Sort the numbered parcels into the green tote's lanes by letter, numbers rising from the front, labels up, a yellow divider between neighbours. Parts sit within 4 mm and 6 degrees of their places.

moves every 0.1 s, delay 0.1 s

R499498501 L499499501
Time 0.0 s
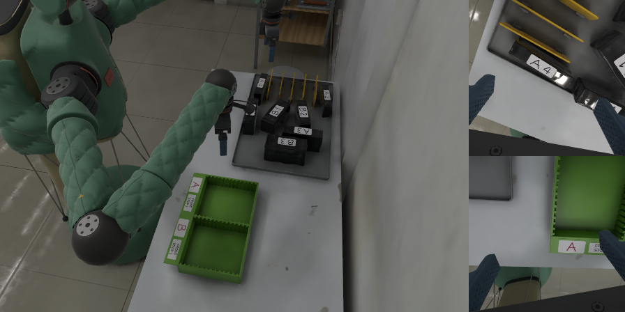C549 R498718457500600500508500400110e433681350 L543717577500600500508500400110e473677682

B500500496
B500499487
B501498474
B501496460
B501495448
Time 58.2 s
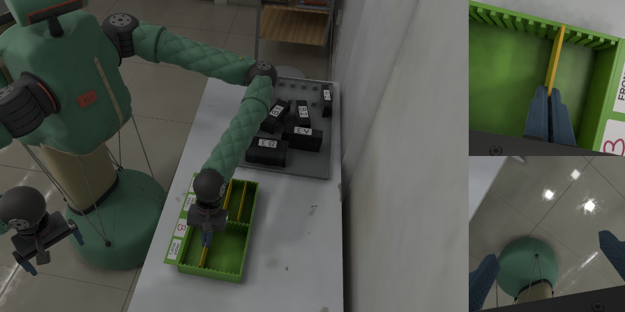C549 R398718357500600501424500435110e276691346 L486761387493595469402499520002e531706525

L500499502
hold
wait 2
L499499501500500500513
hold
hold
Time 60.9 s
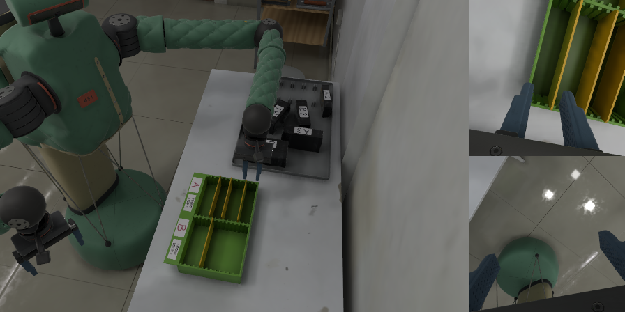C549 R398718357500600501424500435110e276691346 L523743441495597478401499516030e539695576

L532500549503499499500
L533496549503499499505
L533500551503499500500
L533498549502499500500
L533499550503499500500
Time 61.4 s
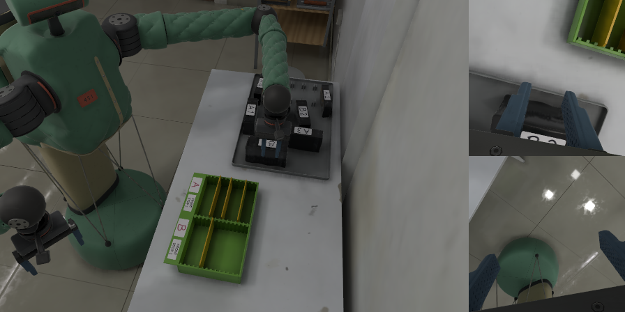C549 R398718357500600500424500435110e276691347 L540743466496598482401499515035e535693599

L533500549503499500505e490500533
L533499549503499499500e490497530
L532499549503499499500e489499530
L532500549503499499500e489501528
L534498550503498500505e489499526
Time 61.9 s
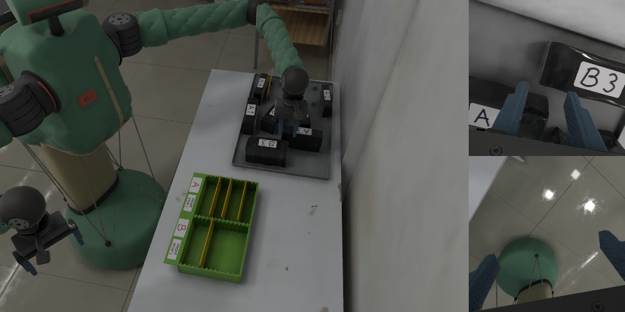C549 R398718357500600501424500435110e276691347 L557743490497599487401499513040e529693619

L534499551e489498524
L533499550503499499500
L532499548503499499500
L533498549503499499505
L533498550503499499500
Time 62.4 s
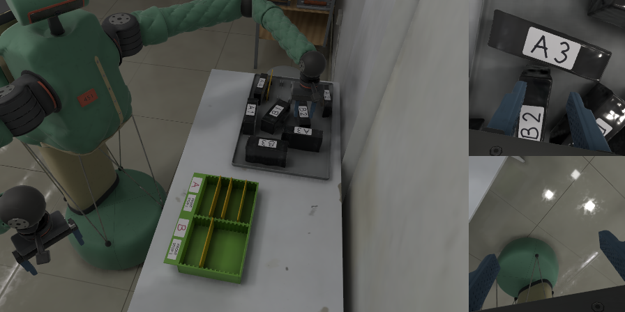C549 R398718357500600501424500435110e276691347 L574743515498600491401499511050e523692633

L532499549e492499515
L533500550503499500500e492498513
L532500550503499500505e494499511
L532500549503499499500e494500508
L532503549503498499503e495501507
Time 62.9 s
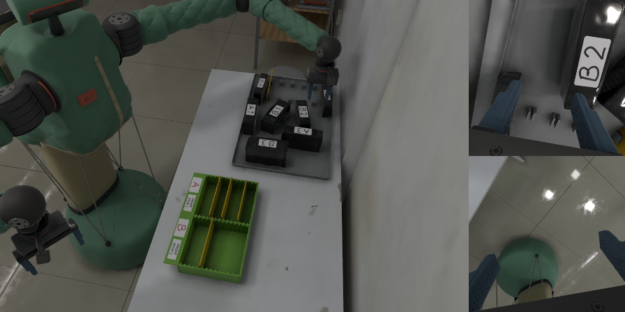C549 R398718357500600500424500435110e276691347 L591744540498600496400499509055e517692643

L531506546503498499500e497502504
L525510538503499499500e499504501
L519514529e500504500
L511514518
L504510508
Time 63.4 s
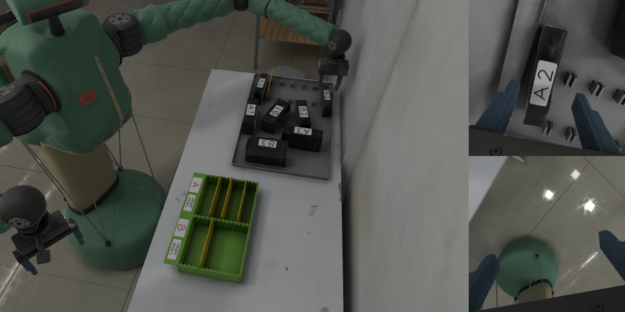C549 R398718357500600500424500435110e276691347 L605749559499600500400499507058e514693647

L500505502
hold
hold
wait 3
L499498498
hold
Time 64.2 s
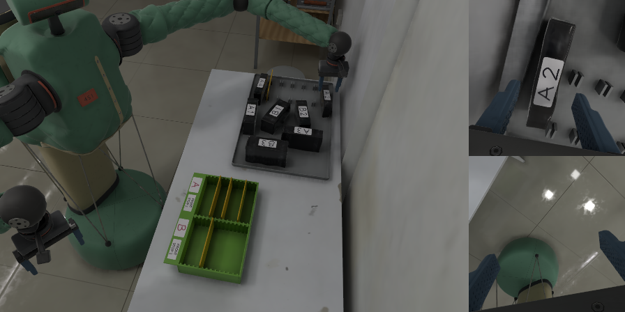C549 R398718357500600500424500435110e276691347 L605751561500600500400500507058e514694648

hold
hold
L499506500
L499513500
L499516500
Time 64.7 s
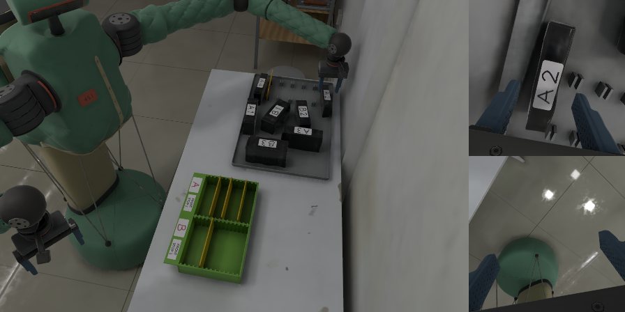C549 R398718357500600500424500435110e276691347 L605753560500600500400500507058e514694647

L499513500
L499508500
hold
hold
L499498501500500500462
hold
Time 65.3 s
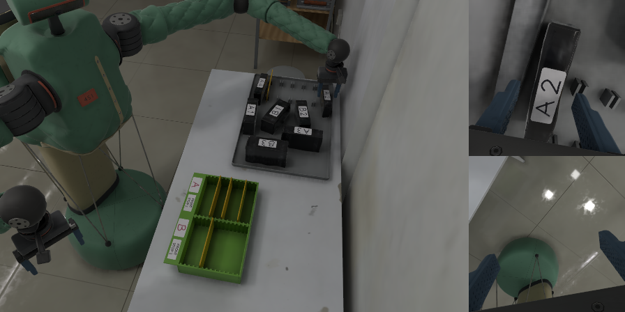C549 R398718357500600500424500435110e276691347 L605758560500600500400500507058e514696647

hold
L499498500
hold
hold
L499497500500500500490
L499491500500500500490
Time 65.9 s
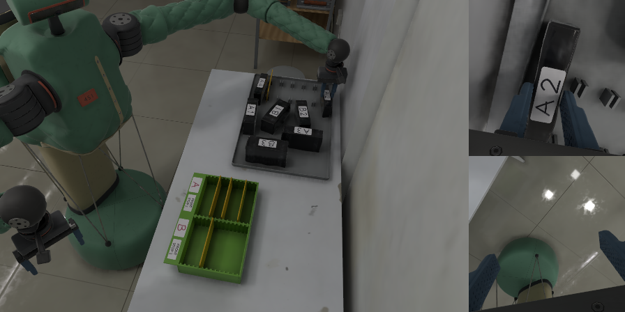C549 R398718357500600500424500435110e276691347 L605758560499600500400499507031e514696647

L499483500
L499471500
L499461500
Re505499497 L498450499e503486495
L495447496e504484494
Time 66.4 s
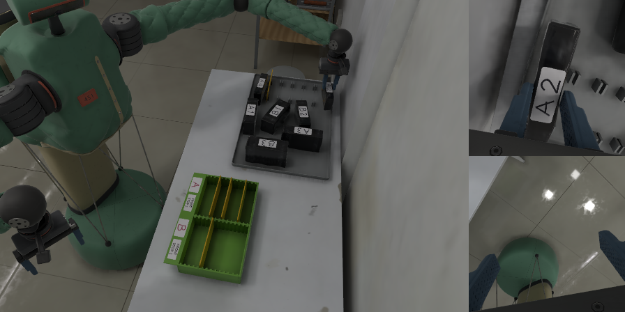C549 R398718357500600500424500435110e276691347 L605746560500600500400500507031e514694647

L484455483500501500500
L473468468
L466483459500501500500
L463491457500501500500e508497488
L461496456500502500500e509497486
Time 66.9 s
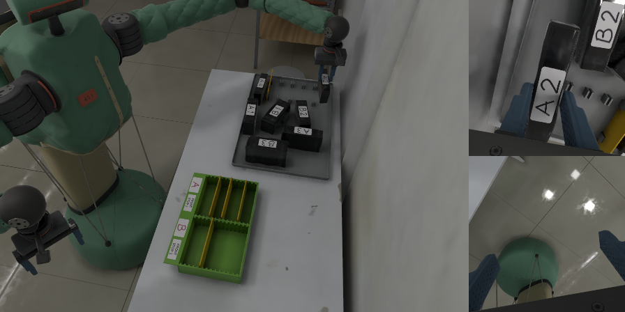C549 R398718357500600500424500435110e276691347 L594729546500600500400500509031e515688645

L462497456e511499483
L462499457e512502481
L462498456499501501500e513500479
L462499456499502501500e514500476
L463498456e515499473
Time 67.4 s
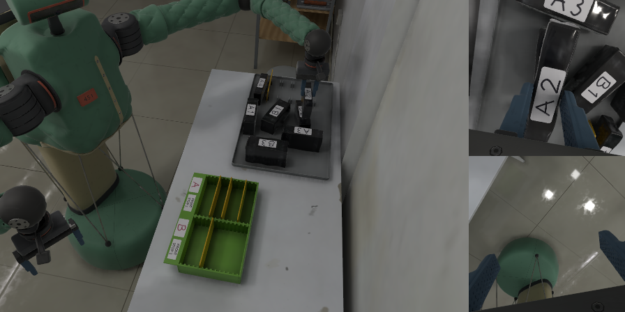C549 R398718357500600500424500435110e276691347 L575729524500600500401500511031e520687638

L463499457500501500500e515500472
L462498456500501500500e516499468
L462499457500502500500e516498466
L461499457e515498466
Re505499497 L462499457e515499463
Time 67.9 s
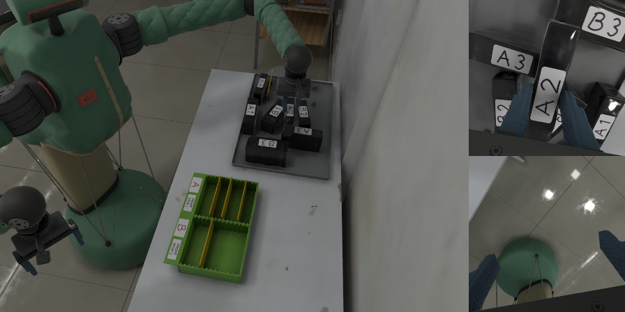C549 R398718357500600501424500435110e276691347 L556729501500600500401500514031e527686625

L462499457499501501500e515500460
L463497456e515499457
Re505499498 L463500458500502500500e513500457
L462499457e513500453
L462498457e511498453
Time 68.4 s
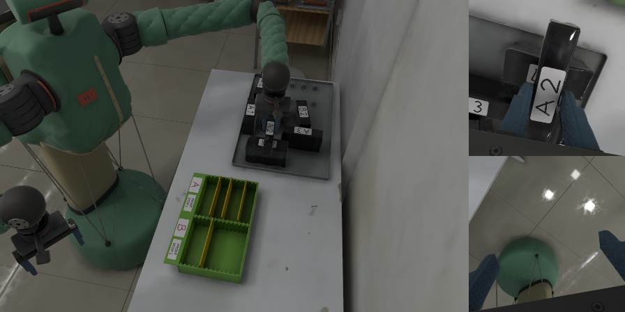C549 R398718357500600501424500435110e276690347 L536729478500600500401500516031e534685606

L463497457499501500500e510498453
Re505499497 L462499457e508499449
L463498458500502500500e507498450
L462501458e505502447
L463499457e503501446
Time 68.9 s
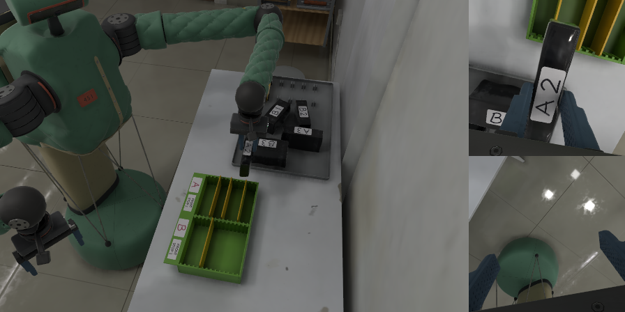C549 R398718357500600501424500435110e276691347 L517729456500600500402500518031e538683582

L462504457499501501500e500502444
L464506459499502500500
L468512464
L476516474
L485518484
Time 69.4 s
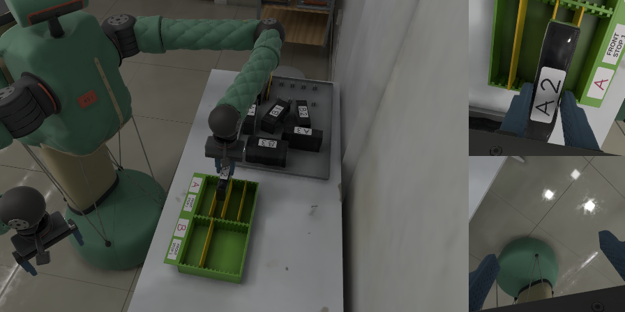C549 R398718357500600501424500435110e276692346 L499733434500600500402500520031e538684557

L493515493
L497509498
L499503501
hold
hold
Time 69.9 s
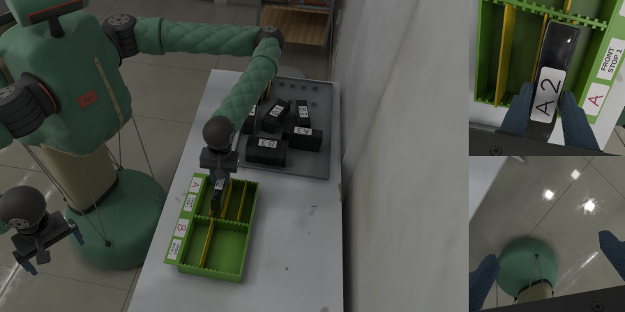C549 R398718357500600500424500435110e276692346 L496739431500600500402500520031e537688551

hold
hold
hold
L500499502
L500499503
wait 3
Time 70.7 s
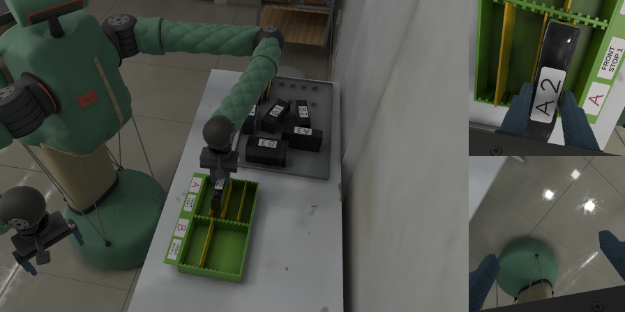C549 R398718357500600501424500435110e276692346 L497739432500600500402500520031e538688551

L500503502
L500507502
L500510502500500501500
L499509501
L499512501e500506497
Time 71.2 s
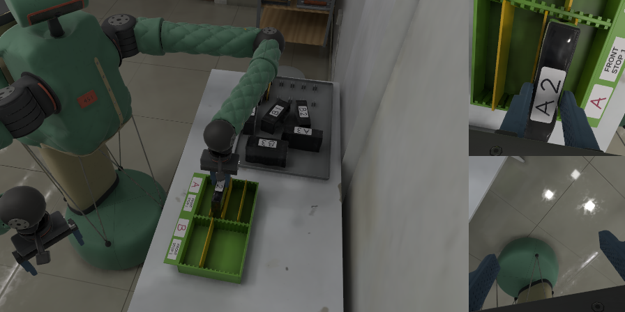C549 R398718357500600501424500435110e276692346 L497743432499600500402499520031e538690552

L499515501
L500521502
L500525502
L500521501
L500513501
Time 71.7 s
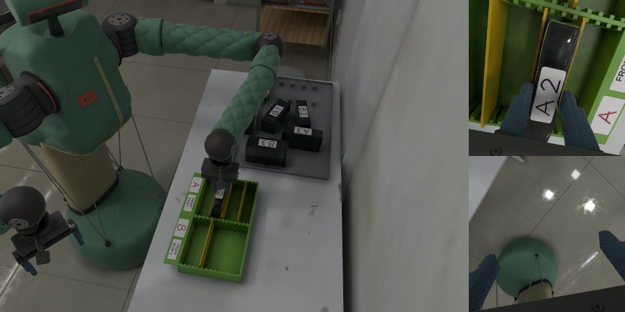C549 R398718357500600501424500435110e276691346 L497754432499600500402499520031e538694552

L499505501
hold
hold
hold
hold
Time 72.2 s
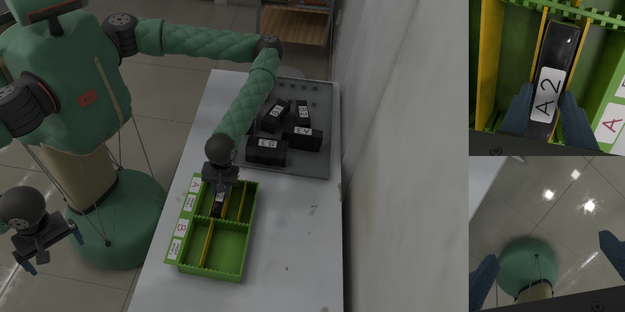C549 R398718357500600501424500435110e276691346 L497756432499600500402499520031e538697552

L500499501500500500513
hold
hold
hold
L500497501
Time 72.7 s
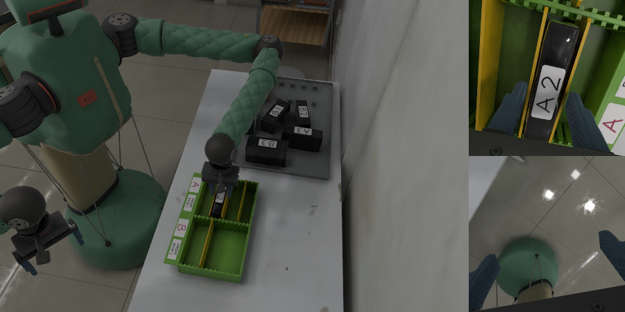C549 R398718357500600501424500435110e276691346 L497756432499600500402499520044e538697552

L500491502
L500484503
L504477511
L510472521500501500506e503486519
L518475536500503500500e503487536
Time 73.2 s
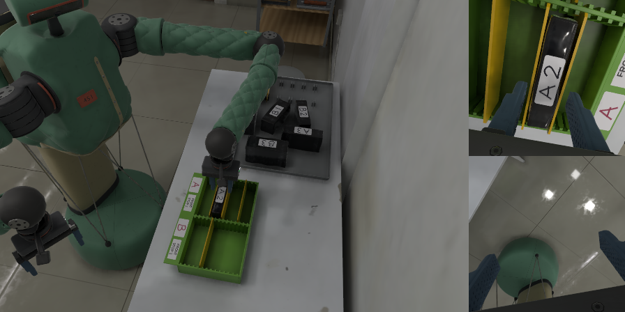C549 R398718357500600501424500435110e276691346 L498750434499600500402499520044e538694553

L523481546500505500510e502491545
L525491551500506500500e501500553
L527494552500506500504e498500554
Re504499498 L526498551500505500500e496501553
L526499552500505500504e494505554
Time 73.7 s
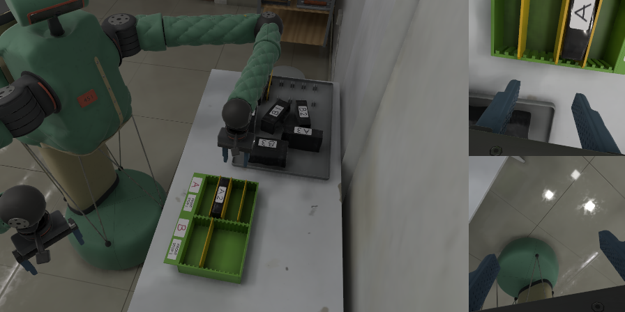C549 R398718357500600500424500435110e276691346 L510744458499600499404500529058e538689578

Re503494498 L526497551500505500500e492501551
L527501554501505500504e489502552
L526500552501505500500e488505549
Re505498497 L527496551500505500504e485501549
L527499553500505500500e483502548
